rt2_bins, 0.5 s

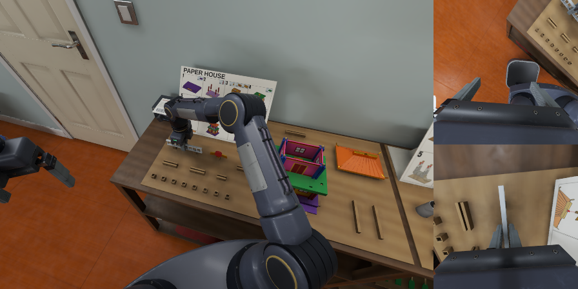R 608 -38 41, 0 0 -100, 84 -55 0, 14. L 324 279 362, 0 0 -100, 0 -100 0, 110. Base. Camera 46 -21 727, 60 -18 -78, -29 -96 0

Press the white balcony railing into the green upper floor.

0 128 129 139 128 128 128 255 128 128 128 128 128 128 0 128 128 128
